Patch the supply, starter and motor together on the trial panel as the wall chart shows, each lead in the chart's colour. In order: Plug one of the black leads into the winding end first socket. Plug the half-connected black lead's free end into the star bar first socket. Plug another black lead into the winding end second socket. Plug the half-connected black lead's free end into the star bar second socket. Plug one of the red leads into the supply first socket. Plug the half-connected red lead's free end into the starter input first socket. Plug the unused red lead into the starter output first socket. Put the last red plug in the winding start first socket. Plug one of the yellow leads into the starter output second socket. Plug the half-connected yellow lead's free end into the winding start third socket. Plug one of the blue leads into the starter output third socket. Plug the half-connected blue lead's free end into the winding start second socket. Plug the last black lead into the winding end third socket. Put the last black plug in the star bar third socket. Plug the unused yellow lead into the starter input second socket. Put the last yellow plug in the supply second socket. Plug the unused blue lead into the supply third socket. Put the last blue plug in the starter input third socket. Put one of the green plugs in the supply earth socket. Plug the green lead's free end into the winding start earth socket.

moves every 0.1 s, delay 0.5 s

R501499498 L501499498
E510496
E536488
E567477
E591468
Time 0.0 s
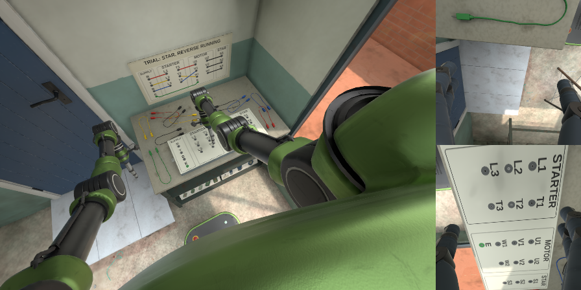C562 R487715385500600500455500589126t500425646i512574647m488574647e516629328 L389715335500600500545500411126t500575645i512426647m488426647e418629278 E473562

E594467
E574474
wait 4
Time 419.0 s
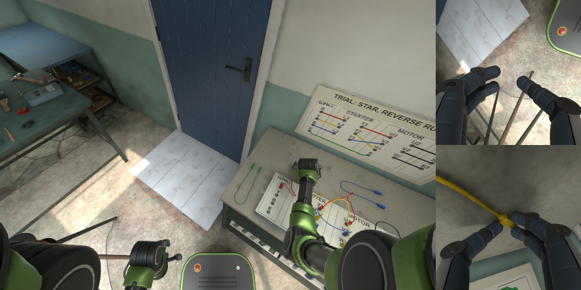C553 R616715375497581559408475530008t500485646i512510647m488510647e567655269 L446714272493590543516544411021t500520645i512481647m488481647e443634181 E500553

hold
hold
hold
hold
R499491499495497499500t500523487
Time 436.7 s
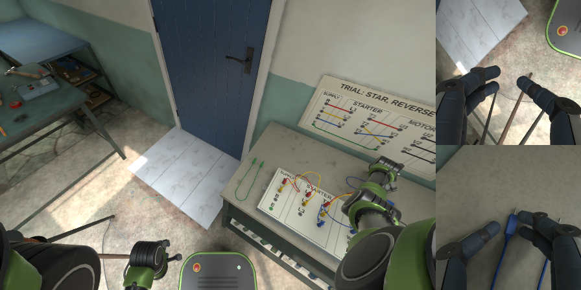C553 R709702340562573470490470405021t500481645i512520647m488520647e610628288 L446714272493590543516544411021t500520645i512481647m488481647e443634180 E500553

Rt500499500i500494500m500499500
Rt500499500i500494500m500500499
Rt500506498i500496498m500493498
Rt500519491i500488493m500483493
Rt500530482i500480488m500475488
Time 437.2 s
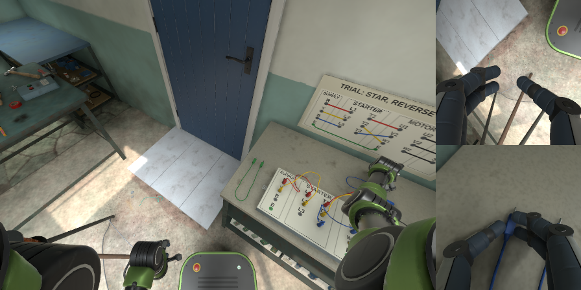C553 R709702340562573470490470405008t500488646i512512647m488513647e610628288 L446714272493590543516544411021t500520645i512481647m488481647e443634180 E500553

Rt500531479i500478487m500472485
R499501499t500527482i500484491m500470484
Rt500525484m500468483
R498502498t500524485
hold
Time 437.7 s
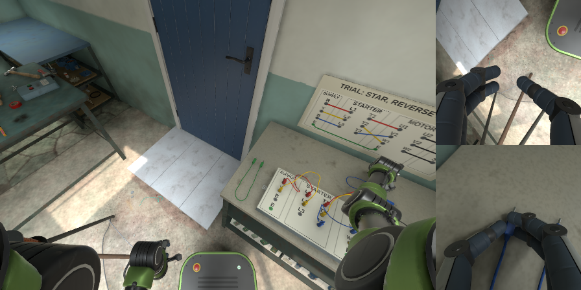C553 R709702340562573470490469405002t500490645i512506646m488513647e610628288 L446714272493590543516544411021t500520645i512481647m488481647e443634180 E500553

hold
hold
hold
R498490499499500501500
R496477499498501502500
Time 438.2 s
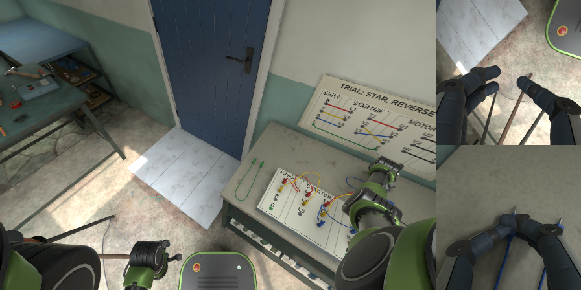C553 R709703340562573470490469405000t500495642i512498641m488514647e610628288 L446714272493590543516544411021t500520645i512481647m488481647e443634180 E500553

R495457501498501502500
R492441502498502502500t500519490i500490495m500471485
R489427503498502502500t500513494i500495497m500475488
R486419503497502502500t500510496i500497499m500478490
R484413503498502501500t500514493i500494497m500476488
R482412503t500518490i500491495m500473486
R481411503t500521488i500489494m500471485
R480411503500501499500t500524486i500487492m500469483
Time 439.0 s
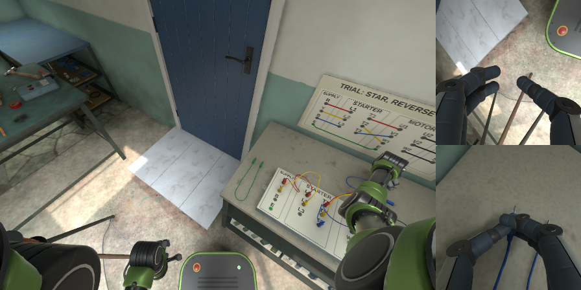C553 R708693340560574468490467406000t500495642i512498642m488514647e607631287 L446714272493590543516544411021t500520645i512481647m488481647e443634180 E500553

R480411503t500525485i500486492m500468482
R479411502501501499500t500524485m500467482
R480411502501500498500
R480412502502500498500
R482418501502499498500
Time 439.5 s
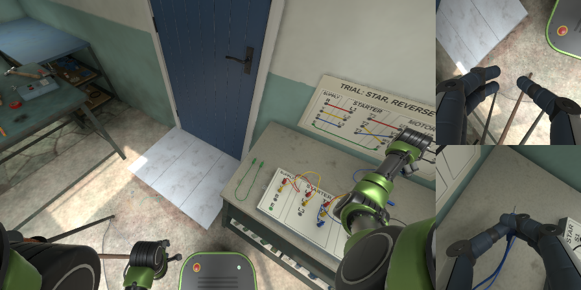C553 R702662342558574466489466407000t500494643i512498642m488514647e605632288 L446714272493590543516544411021t500520645i512481647m488481647e443634180 E500553

R484427500502499499500
R487441499501498499500
R491455499t500521487i500489493m500468482
R494471499501499500500t500516492i500493496m500472486
Rt500510496i500498499m500477489
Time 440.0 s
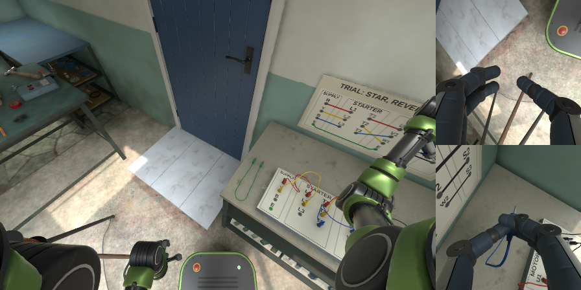C553 R695629343560573467489467406000t500494643i512497642m488514647e607627293 L446714272493590543516544411021t500520645i512481647m488481647e443634180 E500553

Rt500507498i500501500m500479491
R499497498500500500500i500500499
Rt500509496i500499499m500480491
hold
hold
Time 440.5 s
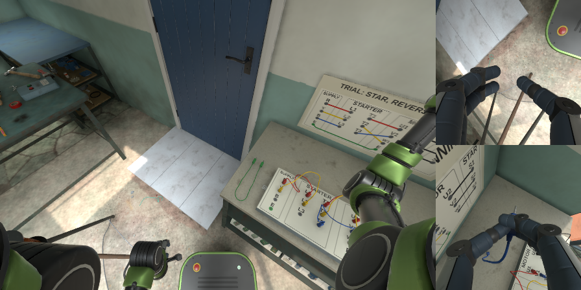C553 R691607344562573470490469405000t500494643i512497642m488514647e610619299 L446714272493590543516544411021t500520645i512481647m488481647e443634180 E500553

hold
hold
hold
hold
hold
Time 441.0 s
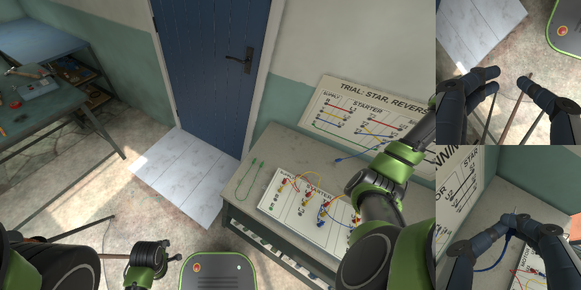C553 R690606343561573470490469405000t500492645i512499642m488513647e610619299 L446714272493590543516544411021t500520645i512481647m488481647e443634180 E500553

hold
hold
hold
hold
hold
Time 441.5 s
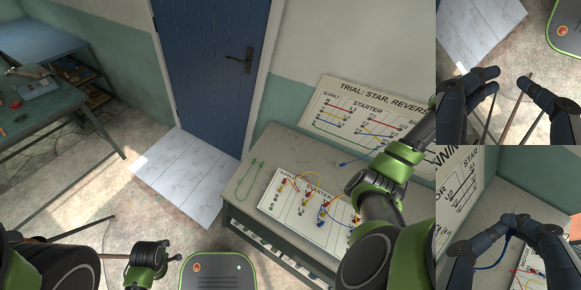C553 R690606343561573470490469405000t500492645i512499642m488513647e610619299 L446714272493590543516544411021t500520645i512481647m488481647e443634180 E500553

hold
hold
hold
hold
hold
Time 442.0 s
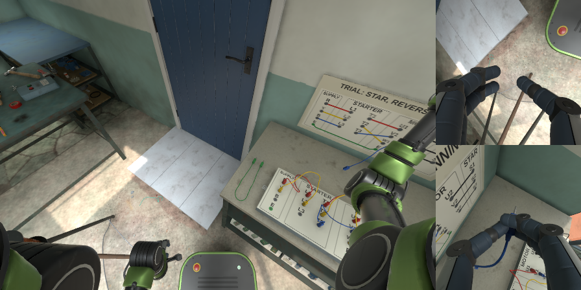C553 R690606343561573470490469405000t500492645i512499642m488513647e610619299 L446714272493590543516544411021t500520645i512481647m488481647e443634180 E500553

hold
hold
hold
hold
hold
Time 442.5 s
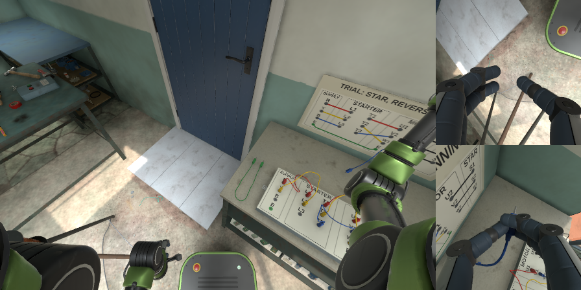C553 R690606343561573470490469405000t500492645i512499642m488513647e610619299 L446714272493590543516544411021t500520645i512481647m488481647e443634180 E500553

hold
hold
hold
hold
hold
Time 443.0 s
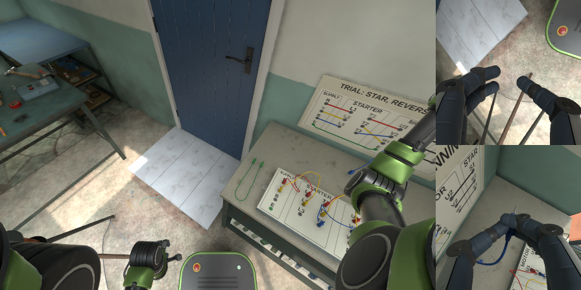C553 R690606343561573470490469405000t500492645i512499642m488513647e610619299 L446714272493590543516544411021t500520645i512481647m488481647e443634180 E500553

hold
hold
hold
hold
hold
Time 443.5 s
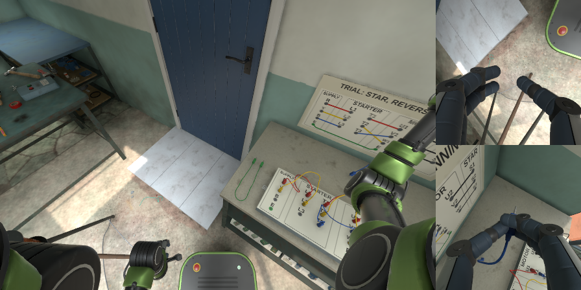C553 R690606343561573470490469405000t500492645i512499642m488513647e610619299 L446714272493590543516544411021t500520645i512481647m488481647e443634180 E500553

hold
hold
hold
hold
hold
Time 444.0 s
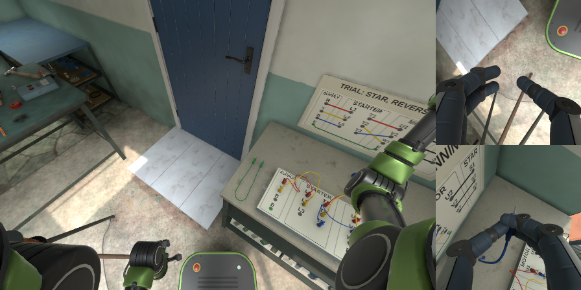C553 R690606343561573470490469405000t500492645i512499642m488513647e610619299 L446714272493590543516544411021t500520645i512481647m488481647e443634180 E500553

hold
hold
hold
hold
hold
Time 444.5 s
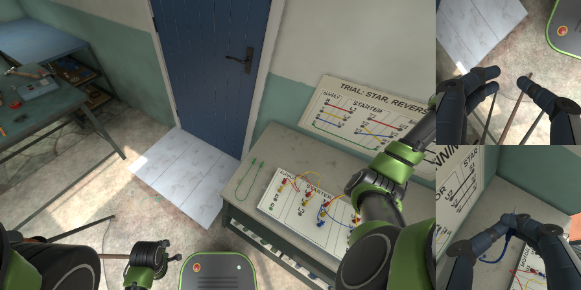C553 R690606343561573470490469405000t500492645i512499642m488513647e610619299 L446714272493590543516544411021t500520645i512481647m488481647e443634180 E500553

hold
hold
hold
hold
Rt500509496m500480490
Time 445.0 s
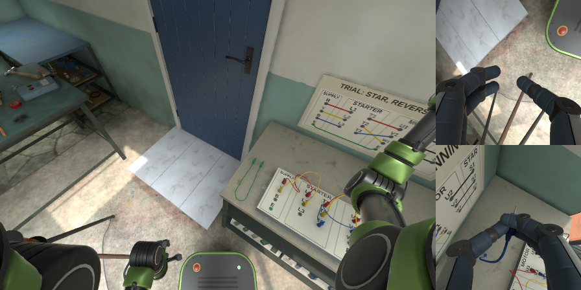C553 R690606343561573470490469405000t500492645i512499642m488513647e610619299 L446714272493590543516544411021t500520645i512481647m488481647e443634180 E500553

hold
hold
hold
hold
hold
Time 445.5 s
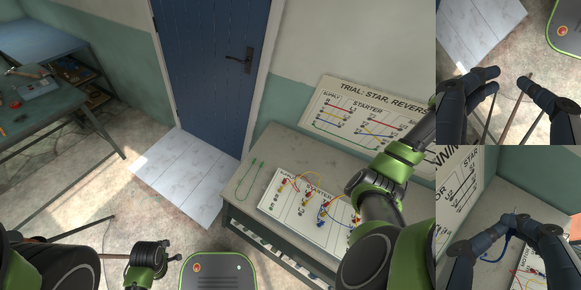C553 R690606343561573470490469405000t500492645i512499642m488513647e610619299 L446714272493590543516544411021t500520645i512481647m488481647e443634180 E500553

hold
hold
hold
hold
hold
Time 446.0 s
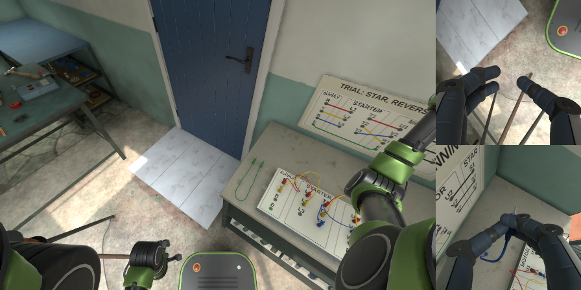C553 R690606343561573470490469405000t500492645i512499642m488513647e610619299 L446714272493590543516544411021t500520645i512481647m488481647e443634180 E500553

hold
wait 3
R494494502497494498500
R489490505494487495500
R480486511490479492500
R471486516487472490500
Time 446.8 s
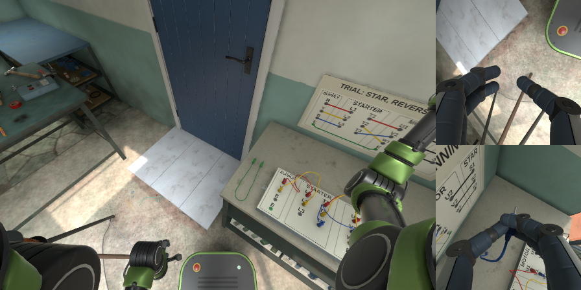C553 R690606343561573470490469405000t500492645i512499642m488513647e610619299 L446714272493590543516544411021t500520645i512481647m488481647e443634180 E500553

R461490525484466487500
R451495533481462485500
R442502540480459484500
R435507545480459484500t500511496i500497499m500479490
R431512546480459485500
R428515546481459485500
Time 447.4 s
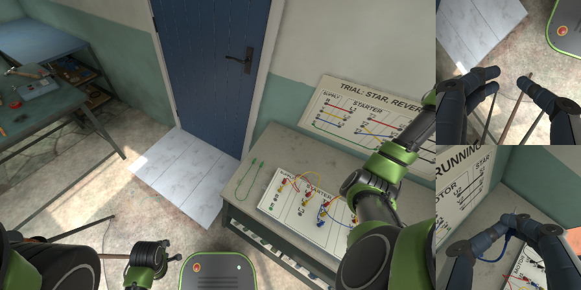C553 R686602346571566476505462408000t500492645i512499642m488513647e607621300 L446714272493590543516544411021t500520645i512481647m488481647e443634180 E500553

R427518545482459486500t500515493i500495497m500477488
R427519543482459487500t500518491i500493496m500474486
R427520542483459488500t500521488i500491494m500472484
R427521541483458488500t500524486i500489493m500470482
R426523540484456487500t500526484i500487492m500468481
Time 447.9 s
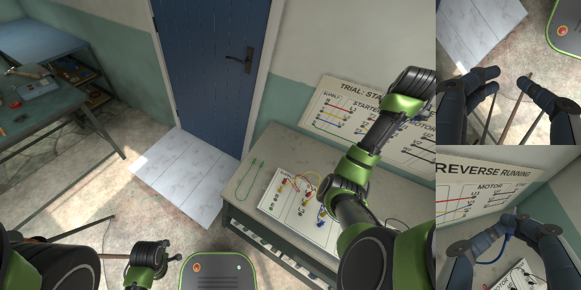C553 R666603362588547504537436432000t500491645i512498642m488513647e593630300 L446714272493590543516544411021t500520645i512481647m488481647e443634180 E500553

R426524538484455486500t500525485
R426526535486456484500m500467481
R426529530489458482500m500467480
R425535523492461478500
R425540514494464474500
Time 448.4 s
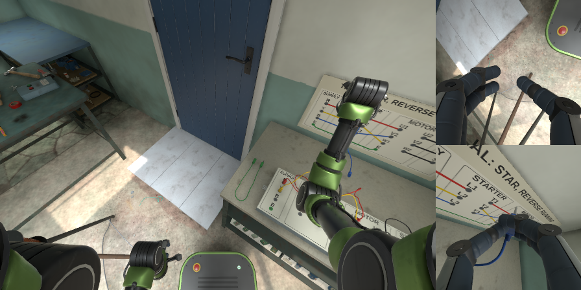C553 R638610380583537542550417475000t500492644i512496641m488513647e579638298 L446714272493590543516544411021t500520645i512481647m488481647e443634180 E500553

R427545500497468469500t500523487i500490494m500468482
R430548486499471465500t500517491i500494497m500472485
R435548469500474462500t500512495i500499499m500477488
R441546455501476459500t500508497i500501500m500479490
R450541441501477457500
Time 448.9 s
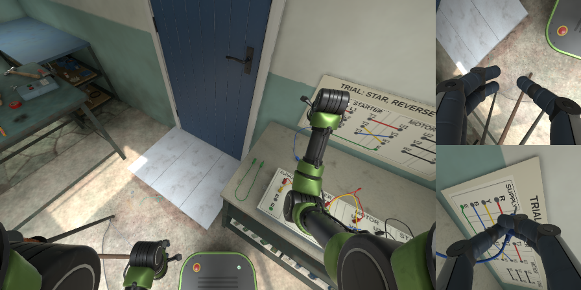C553 R607622395554531578528406518000t500493644i512495641m488513647e566646290 L446714272493590543516544411021t500520645i512481647m488481647e443634180 E500553

R458537431500478456500t500511495i500499499
R467532424498479456500t500515493i500496498m500476488
R475528419495480456500t500518490i500493496m500474486
R483526417492480456500t500521488i500491495m500472484
R490526416488481456500t500524487i500489494m500470483
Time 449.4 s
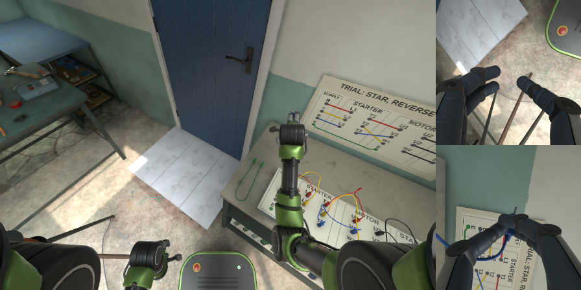C553 R583638390534514593481404522000t500491645i512497642m488513647e558656267 L446714272493590543516544411021t500520645i512481647m488481647e443634180 E500553

R497528419484483457500t500526485i500488493m500467481
R501530423480485458500
R504534431476486459500i500489493m500467480
R504537439473486460500
R502541448471485461500t500523487i500491494m500468482
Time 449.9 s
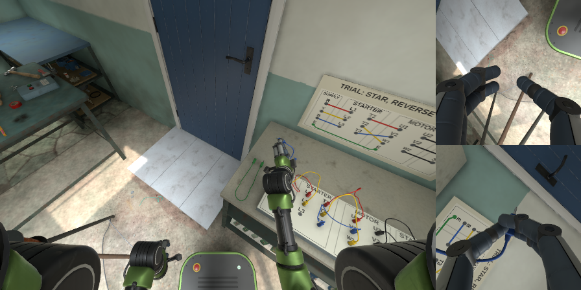C553 R570651362511505599427433512000t500492644i512496641m488513647e559657226 L446714272493590543516544411021t500520645i512481647m488481647e443634181 E500553

R500543457471485463500t500524486i500490493m500468481
R498542466473485466500t500523487i500490494m500468482
R497539475476486471500t500518491i500495497m500472485
R497532483481488476500t500512495i500499499m500477488
R497525489485491482500t500509497i500501501m500479490
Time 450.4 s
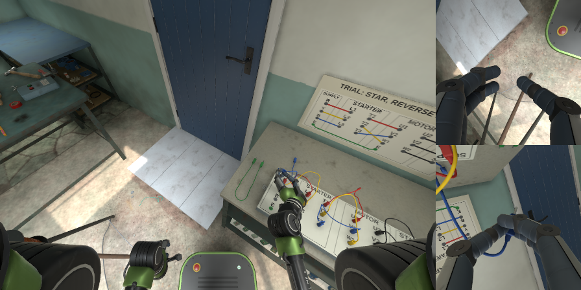C553 R569665332498533594401490502000t500492644i512495641m488513647e563643193 L446714272493590543516544412021t500520645i512481647m488481647e443634181 E500553

R498516493
R498508497495497494500m500480490
hold
hold
hold
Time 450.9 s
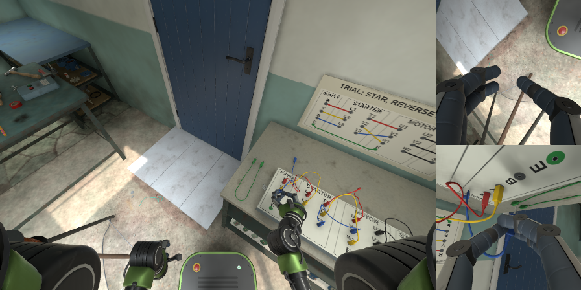C553 R569679320501560580405526482000t500492645i512496641m488513647e568639189 L446714272493590543516544412021t500520645i512481647m488481647e443634181 E500553

hold
hold
hold
R501501501t500512495m500481491
R501501502
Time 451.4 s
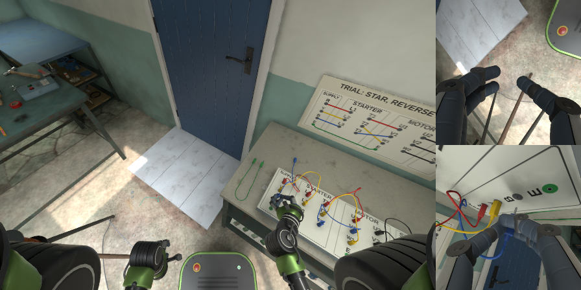C553 R568683318504566575409534475000t500491646i512497642m488512646e571639190 L446714272493590543516544411021t500520645i512481647m488481647e443634181 E500553

hold
hold
hold
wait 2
R500505500499500498500
R501509500498500496500
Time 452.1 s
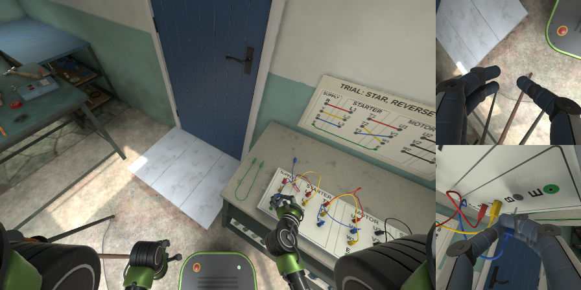C553 R568684319504566575409534475000t500491646i512497642m488512646e570640190 L446714272493590543516544411021t500520645i512481647m488481647e443634181 E500553

R501511500
R500510500
R500509500
R500509500
R500508501
R500508501
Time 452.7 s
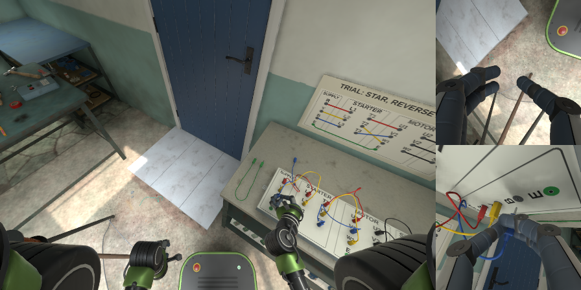C553 R569685319505567574410536475000t500491646i512497642m488512646e571640191 L446714272493590543516544412021t500520645i512481647m488481647e443634181 E500553

hold
R500505500t500516492i500497498m500479490
Rt500519490i500495496m500477488
Rt500522488i500493495m500475487
Rt500524486i500491494m500472485
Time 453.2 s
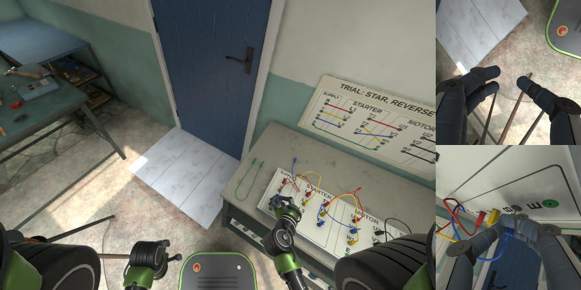C553 R569688319506567574411537474000t500491646i512497642m488512646e571641191 L446714272493590543516544411021t500520645i512481647m488481647e443634181 E500553

Rt500526484i500489493m500470483
R500502501t500527483i500488493m500468482
R500504501
R500507502
R500510502
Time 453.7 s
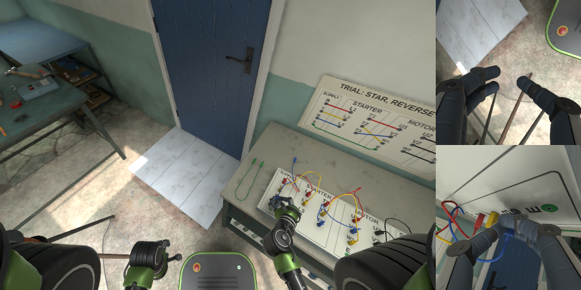C553 R569689319506567574410537474000t500492645i512496641m488512646e571641192 L446714272493590543516544412021t500520645i512481647m488481647e443634181 E500553

R501512502
R501513502
R501514502
R501512503
R500512502t500529480m500472486
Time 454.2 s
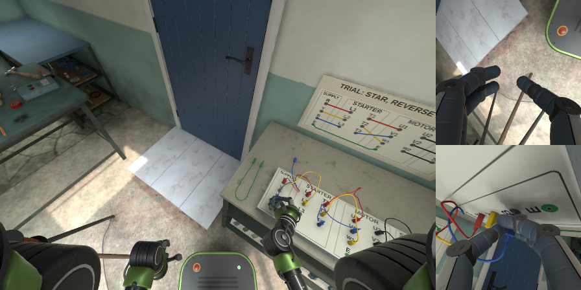C552 R569690319506567574410537475000t500492644i512495641m488512646e571641192 L446714272493590543516544412021t500520645i512481647m488481647e443634181 E500553

hold
hold
hold
R500507500t500523487i500493495m500478491
R500503499t500508497i500497499m500492498
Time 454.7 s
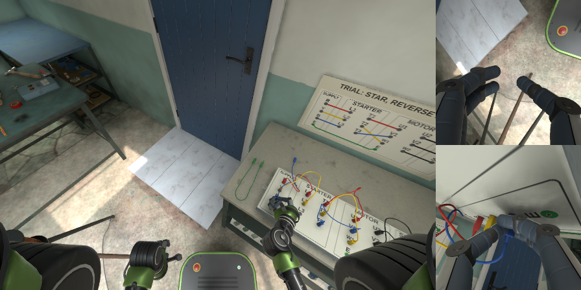C552 R569692320506566575410537475000t500492644i512494640m488512646e571641193 L446714273493590543516544412021t500520645i512481647m488481647e444634182 E500553

Rt500499500i500501500m500501500
R501503499t500498500i500502500m500502500
Rt500498499i500504500m500503499
Rt500497500i500505501m500504500
R500498500t500493501i500518504m500507500
R499496500t500492502i500520506m500508500
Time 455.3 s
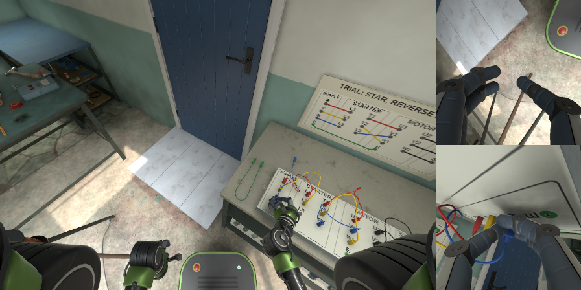C552 R569692319506566575410536475000t500491644i512494641m488512646e571641193 L446714273493590543516544412021t500520645i512481647m488481647e443634181 E500553

R499493499i500518505m500503500
R499492498t500496501i500513504m500499500
R500488495i500511503
R499483492500500501500t500498500m500499500
R498473496501501510500i500503500
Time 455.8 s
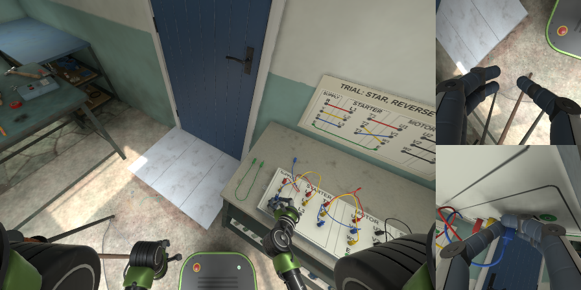C553 R569692318506567574410536474009t500485644i512504642m488519647e571641192 L446714272493590543516544411021t500520645i512481647m488481647e443634181 E500553

R494464503502500519500i500501500
R482453511502499527500t500499500i500499500
R470449519500498531500
R464459538495500529500
R468475556489503526500
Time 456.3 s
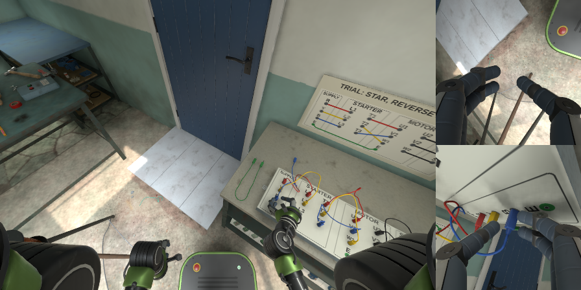C553 R568688317506567574410536474023t500480645i512520647m488520646e572640190 L446714272493590543516544411021t500520645i512481647m488481647e443634181 E500553

R478489573486506521500
R489494581484507518500
R499491584485507515500
R507484583485507513500
R513475580486507512500
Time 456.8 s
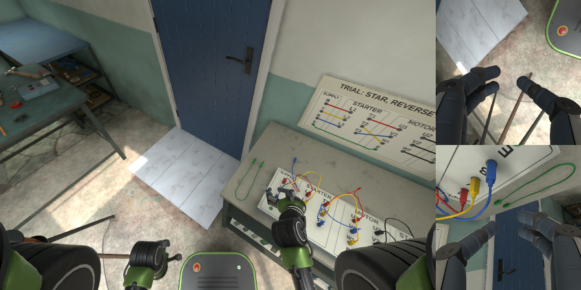C552 R560672324484566573403504475024t500479645i512520647m488520646e565641191 L446714272493590543516544412021t500520645i512481647m488481647e443634181 E500553

R517467577486507511500
R519458573486507510500
R515454568486508509500
R496462554487510506500
R472477537489514501500
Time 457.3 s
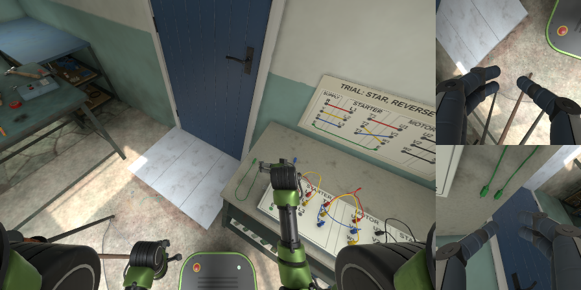C553 R557669353474574562403478486024t500479645i512520647m488520646e557658233 L446714272493590543516544411021t500520645i512481647m488481647e443634180 E500553

R451501512494518494500
R441518494501521487500
R450520486508523483500
R465513489513523482500
R482503495514520484500
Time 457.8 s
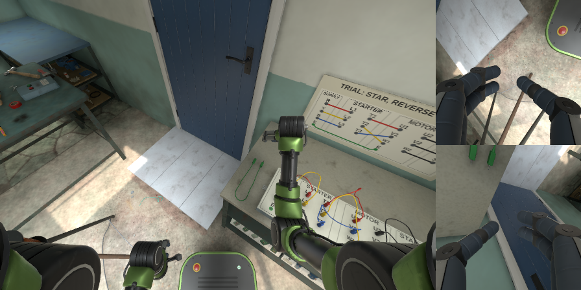C553 R561655379470581550406465502024t500479645i512520647m488520646e558653277 L446714272493590543516544411021t500520645i512481647m488481647e443634180 E500553

R492498499512516488500
R497497500508510492500
hold
hold
hold
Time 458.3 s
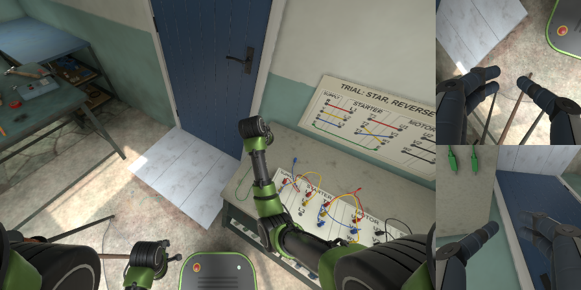C553 R544659379500581558406480528024t500479645i512520647m488520646e549651279 L447714272493590543516544411021t500520645i512481647m488481647e444634180 E500553

hold
hold
hold
R501499499
R501499498
